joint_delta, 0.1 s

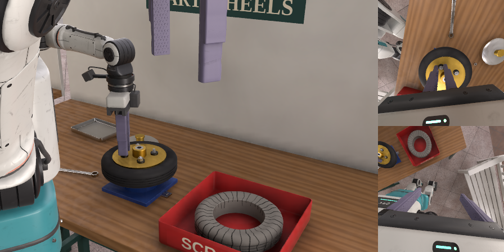R joints -2 138 47 93 148 -115 40, 280 -276 492, 0 0 -100, 0 -100 0, 128. L joints 100 62 -99 127 94 -88 -146, 360 244 121, 0 0 -100, 50 87 0, 18. Torso joints 363. Base. Camera 54 -747 620, 41 82 -39, 90 -44 1

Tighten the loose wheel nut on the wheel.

R500501500499500500500500 L534498491496527492731500 B500500500
